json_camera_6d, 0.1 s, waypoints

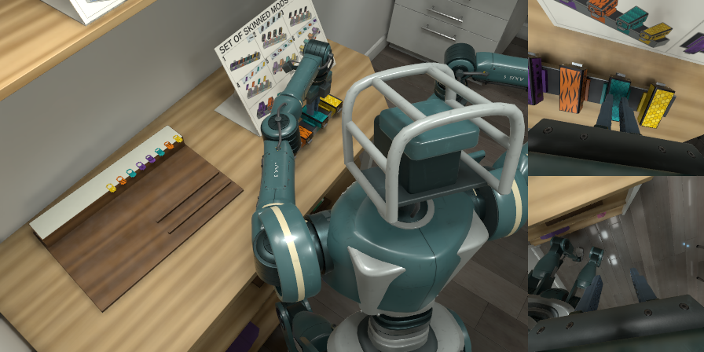R 424 -120 1162, 3 59 80, 69 -59 41, 50. L 146 -202 1400, 2 60 80, 62 -64 46, 13. Base. Camera 1876, -3 -60 -80
{"right": {"position": [0.424, -0.120, 1.162], "rotation": [-0.722, -0.541, 0.431, 0.691, -0.595, 0.411], "gripper": 0.050}, "left": {"position": [0.146, -0.202, 1.400], "rotation": [-0.786, -0.485, 0.384, 0.618, -0.640, 0.457], "gripper": 0.013}, "base": [0.000, 0.000, 0.000]}

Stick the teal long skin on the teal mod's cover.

{"right": {"position": [0.424, -0.120, 1.162], "rotation": [-0.722, -0.541, 0.431, 0.691, -0.595, 0.411], "gripper": 0.050}, "left": {"position": [0.134, -0.211, 1.406], "rotation": [-0.786, -0.488, 0.380, 0.618, -0.641, 0.454], "gripper": 0.013}, "base": [0.000, 0.000, 0.000]}
